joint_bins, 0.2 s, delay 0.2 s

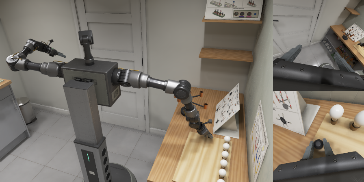R joints 44 88 -125 77 14 -24 -35, 225 -846 51, 35 -57 -74, -85 -52 0, 30. L joints 66 110 -46 112 -49 43 -92, 390 506 519, 59 -59 -56, -64 -76 13, 110. Torso joints 872. Base. Camera -1117 -815 1186, 80 33 -50, 35 -94 -5

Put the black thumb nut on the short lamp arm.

139 134 149 151 103 115 113 51 128 128 128 129 128 128 128 255 128 128 128 128
